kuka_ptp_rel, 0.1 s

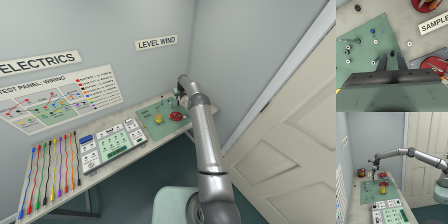R joints -4 65 5 44 -1 56 -11, 809 88 92, 26 8 -96, 28 -96 0, 27. Torso joints 530. Head 2 45. Camera 13 153 720, 70 3 -71, 4 -100 0

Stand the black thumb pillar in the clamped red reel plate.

PTP_REL {A1 0.06, A2 0.18, A3 0.03, A4 0.05, A5 -0.01, A6 -0.23, A7 -0.06}
